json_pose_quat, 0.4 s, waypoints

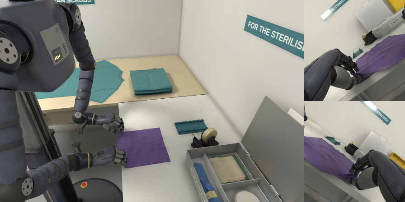R 310 -67 882, 59 24 -77, 71 29 64, 7, tips 15 36 124, 21 56 125, 4 59 125, -12 57 121, -28 59 109. L 265 129 881, 64 4 -77, -77 -5 -64, 9, tips 15 -34 125, 21 -58 125, 4 -57 125, -12 -58 121, -27 -59 109. Base. Camera 496 -663 1611, -6 83 -56, 100 6 -1
{"right": {"position": [0.310, -0.067, 0.882], "rotation": [0.189, 0.525, 0.781, 0.282], "gripper": 0.007, "thumb": [0.015, 0.036, 0.124], "index": [0.021, 0.056, 0.125], "middle": [0.004, 0.059, 0.125], "ring": [-0.012, 0.057, 0.121], "little": [-0.028, 0.059, 0.109]}, "left": {"position": [0.265, 0.129, 0.881], "rotation": [0.248, -0.688, 0.642, -0.232], "gripper": 0.009, "thumb": [0.015, -0.034, 0.125], "index": [0.021, -0.058, 0.125], "middle": [0.004, -0.057, 0.125], "ring": [-0.012, -0.058, 0.121], "little": [-0.027, -0.059, 0.109]}, "base": [0.000, 0.000, 0.000]}

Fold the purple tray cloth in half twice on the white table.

{"right": {"gripper": 0.000, "thumb": [0.015, 0.043, 0.124], "index": [0.021, 0.047, 0.125], "middle": [0.004, 0.051, 0.125], "ring": [-0.012, 0.051, 0.121], "little": [-0.028, 0.051, 0.109]}, "left": {"gripper": 0.000, "thumb": [0.015, -0.041, 0.124], "index": [0.021, -0.052, 0.125], "middle": [0.004, -0.049, 0.125], "ring": [-0.012, -0.051, 0.121], "little": [-0.028, -0.051, 0.109]}}
